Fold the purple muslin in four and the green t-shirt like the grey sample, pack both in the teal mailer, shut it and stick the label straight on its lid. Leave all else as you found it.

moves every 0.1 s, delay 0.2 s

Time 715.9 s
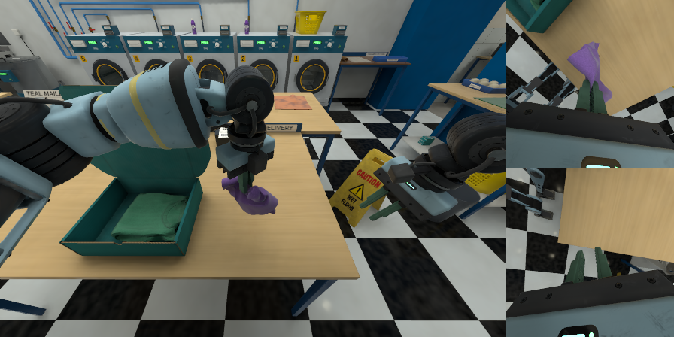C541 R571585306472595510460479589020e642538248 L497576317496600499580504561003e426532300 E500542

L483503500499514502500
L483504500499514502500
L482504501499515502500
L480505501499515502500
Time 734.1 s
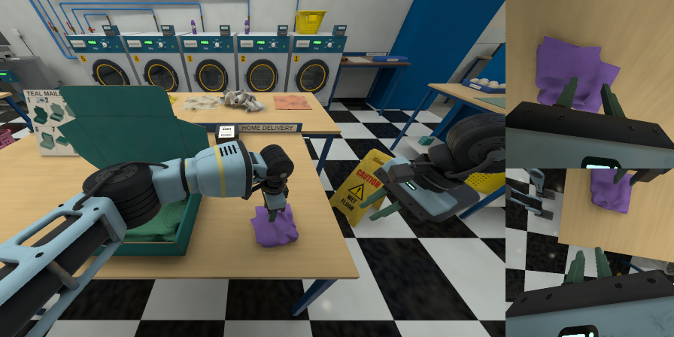C541 R571585306472595510460479589020e642538248 L516620330500600500481500598044e445560300 E500542

L501505499
L502510498
L503513497
L503511497
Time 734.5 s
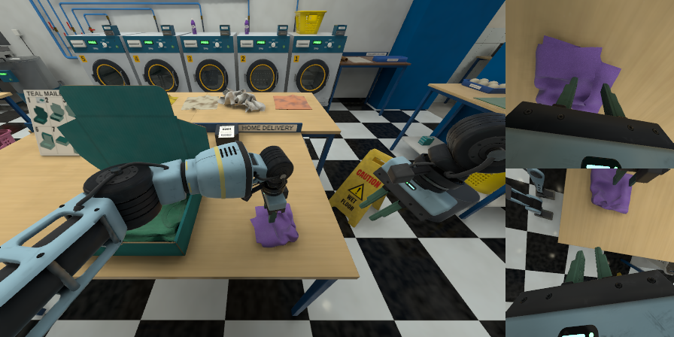C541 R571585306472595510460479589020e642538248 L516623329500600500480500598044e445561300 E500542

L502507497
hold
hold
hold
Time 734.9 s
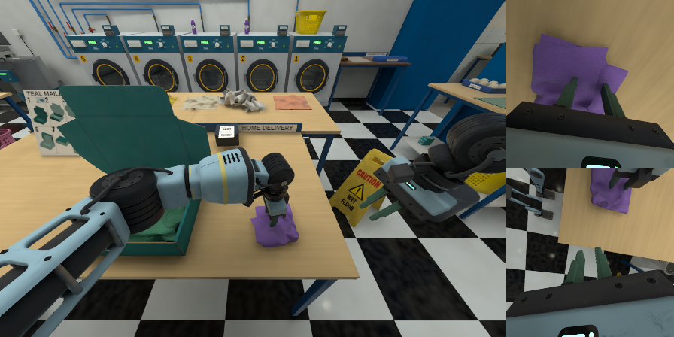C541 R571585306472595510460479589020e642538248 L517626328500600500480500598044e446563299 E500542

hold
L500501500
hold
L500502500
hold
L500502500
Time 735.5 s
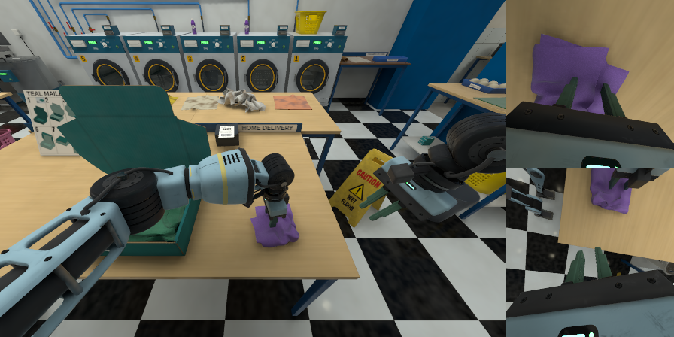C541 R571585306472595510460479589020e642538248 L517626328500600500480500598044e446563299 E500542

hold
L500502500
hold
hold
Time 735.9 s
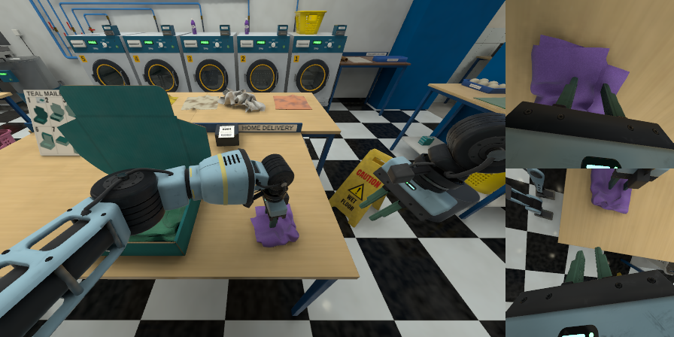C541 R571585306472595510460479589020e642538248 L517627328500600500480500598044e446563299 E500542

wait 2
L500502499501500501494
L500502498501500501490
L500502497
L500502498500499500494
L500502498
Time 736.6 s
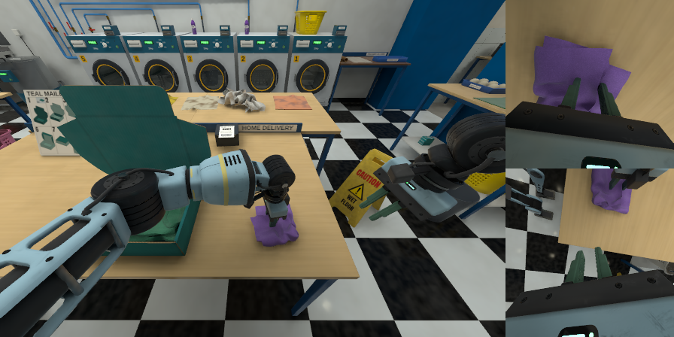C541 R571585306472595510460479589020e642538248 L517627328500600500480500598034e446563299 E500542

L500502498
hold
hold
hold
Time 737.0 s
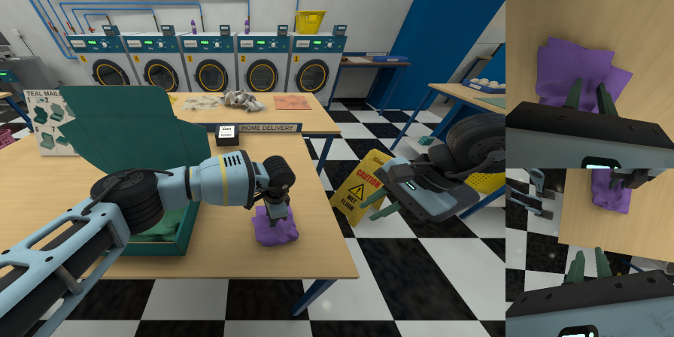C541 R571585306472595510460479589020e642538248 L517627327500600500480500598028e446563299 E500542

L500502497500501500494
L501502495500501500490
L501502496
L500502498500500500493
L500502497
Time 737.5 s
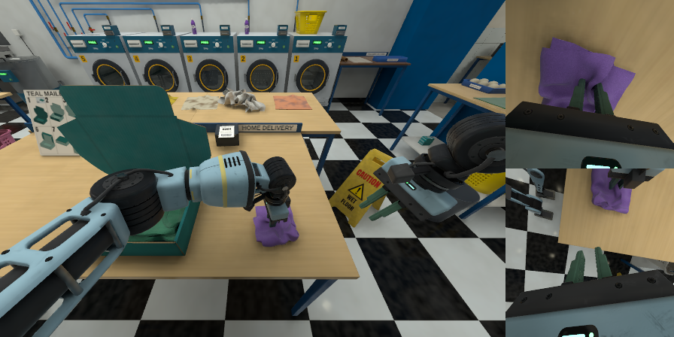C541 R571585306472595510460479589020e642538248 L517627325500600500480500598018e446563299 E500542

L500502497500500500497
hold
L500502498
L500502498500499500495
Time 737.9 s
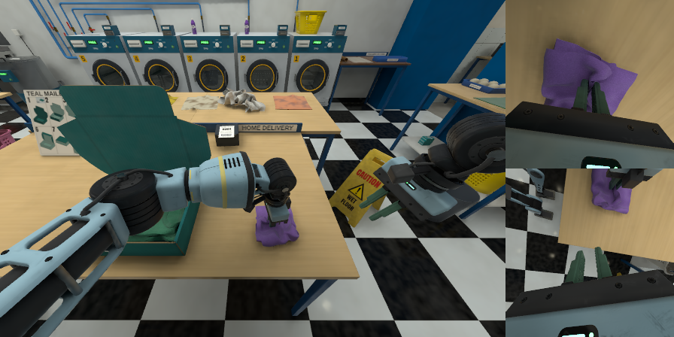C541 R571585306472595510460479589020e642538248 L518627324500600500481500598009e446563299 E500542

L500502499500500500495
hold
hold
hold
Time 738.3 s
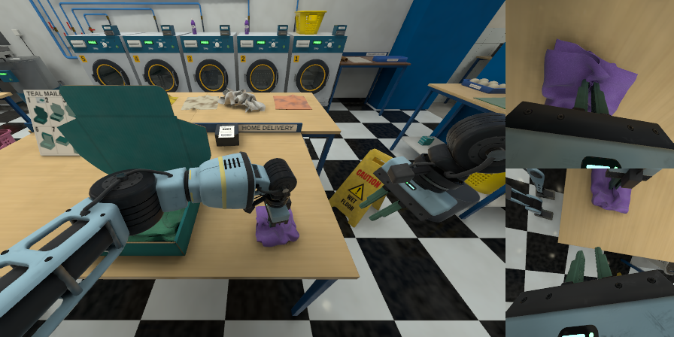C541 R571585306472595510460479589020e642538248 L518627324500600500481500598007e445563299 E500542

L500499500
L500495500
L500492500
L500490501
L500489502
L500489502
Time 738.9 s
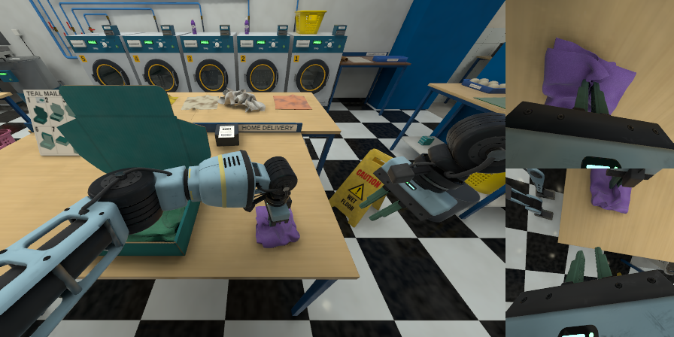C541 R571585306472595510460479589020e642538248 L518625324500600500481500598007e445562299 E500542

L499493501
hold
L500500500
hold
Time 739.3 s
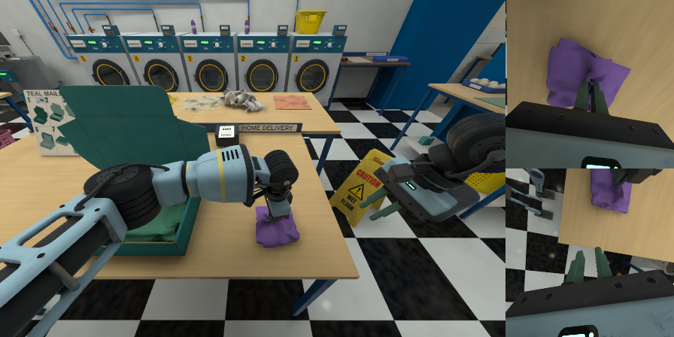C541 R571585306472595510460479589020e642538248 L517621325500600500481500598007e445560300 E500542

hold
L500499501
L501498503
L501497504
L501497504500501500500
L502497505
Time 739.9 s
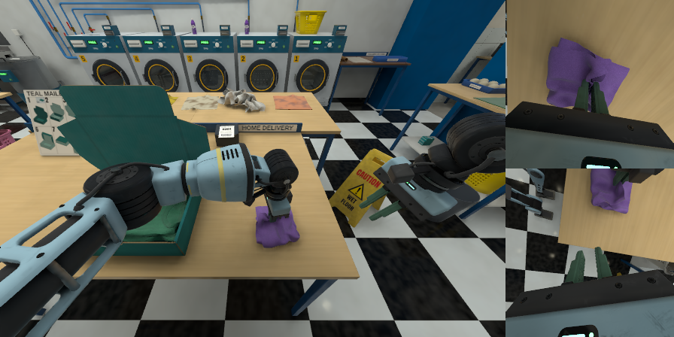C541 R571585306472595510460479589020e642538248 L518620325500600500481500598007e446560300 E500542

L503498506499502501500
L503499507
L502500507500502500500
L502502508
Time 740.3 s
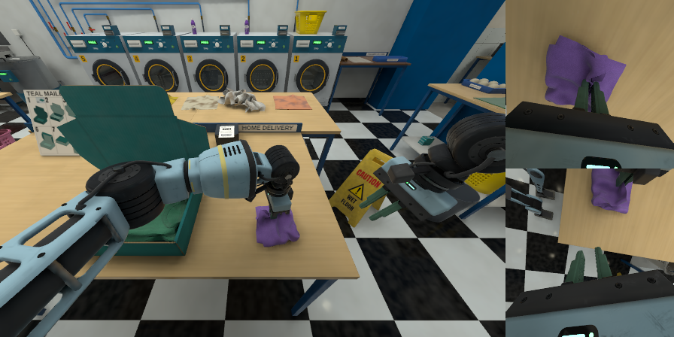C541 R571585306472595510460479589020e642538248 L518619327500600500483500598007e448559300 E500542

L502503508500501500500
L502504507500501500500
L502504506501501500500
L502504505501501500500
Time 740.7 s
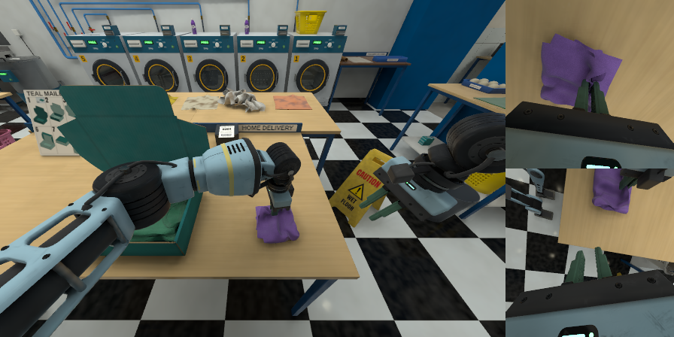C541 R571585306472595510460479589020e642538248 L519620331499600499485501599007e450559300 E500542

L501503503500501500500
hold
hold
L500500500
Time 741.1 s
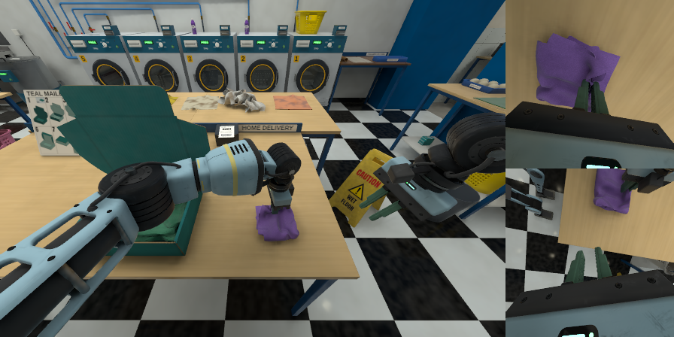C541 R571585306472595510460479589020e642538248 L520621333499600500486500599007e452559299 E500542

hold
L500501501
L500503502
L500507503
L500508504500501499500
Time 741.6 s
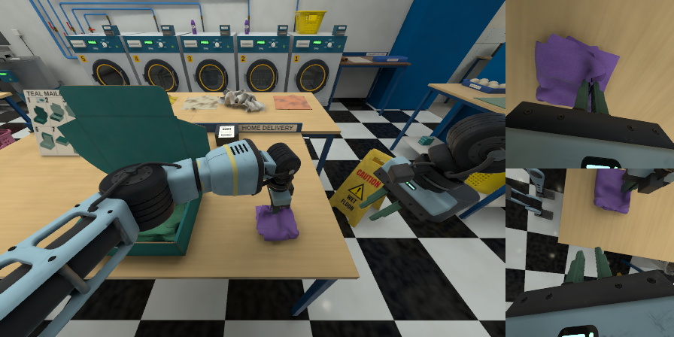C541 R571585306472595510460479589020e642538248 L520622333499600500486500599007e452560299 E500542

L500508503
L500505502
hold
hold
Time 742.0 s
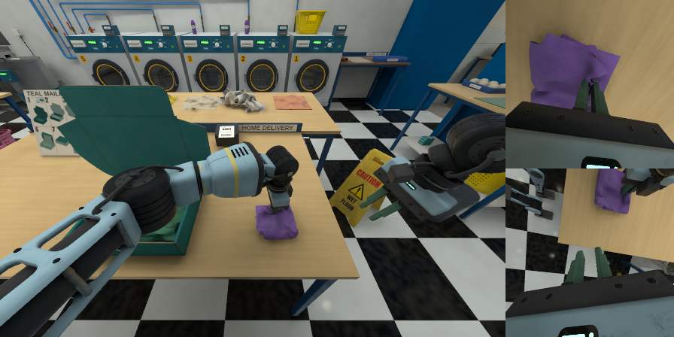C541 R571585306472595510460479589020e642538248 L520625334500600500487500599007e453561299 E500542

hold
L499500503500500500509
L499500505500500500515
L499499507
L499499509
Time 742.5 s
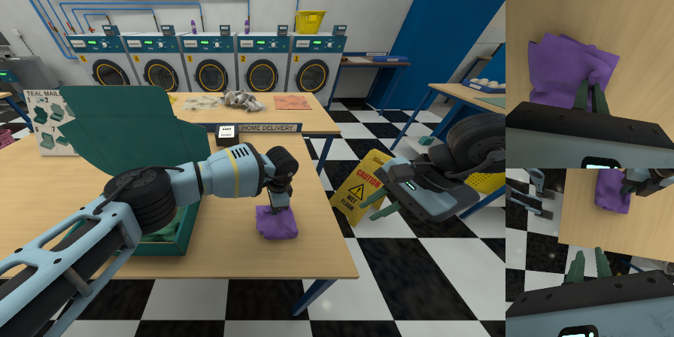C541 R571585306472595510460479589020e642538248 L520625335500600500487500599016e453561299 E500542

L499500511
L499500512
L498499512
L498498512
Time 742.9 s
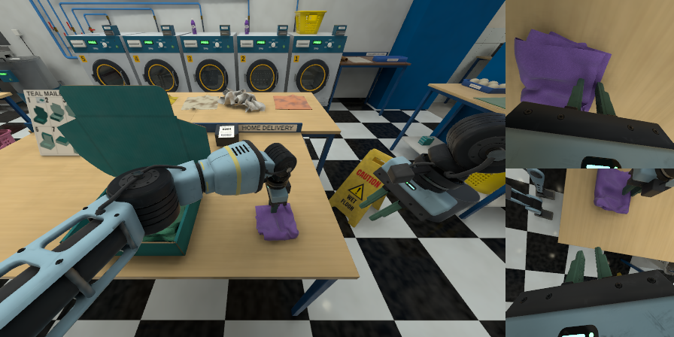C541 R571585306472595510460479589020e642538248 L520625339500600500487500599022e455561298 E500542

L499497511
L499494509
L496488506
L493481501
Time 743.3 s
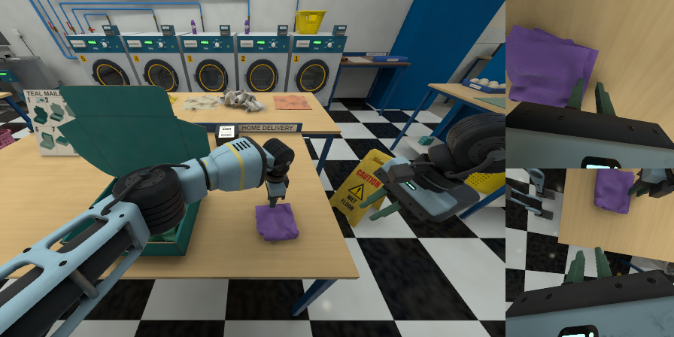C541 R571585306472595510460479589020e642538248 L519624344500600500487500599022e458560298 E500542

L487476494
L481473487
L476475480
L474477475
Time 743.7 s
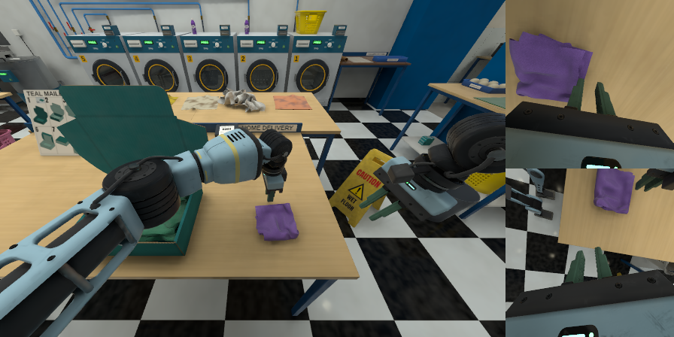C541 R571585306472595510460479589020e642538248 L516617344500600500487500599022e453556299 E500542

L476482474
L481487477
L489494486
L497498495
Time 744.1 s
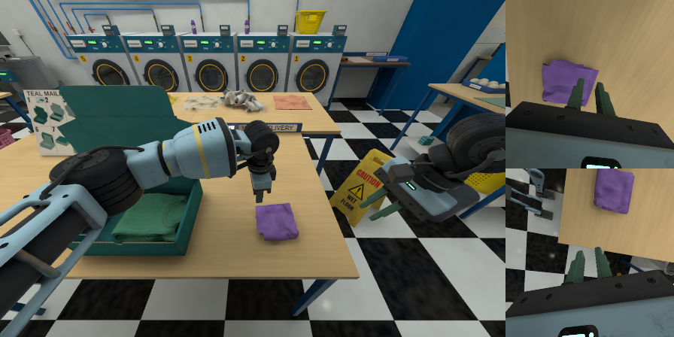C541 R571585306472595510460479589020e642538248 L504606333500600501487499599022e433552301 E500542

L500500499
hold
R499500500 L499500500
R497501502501497499500 L496498498500502500500
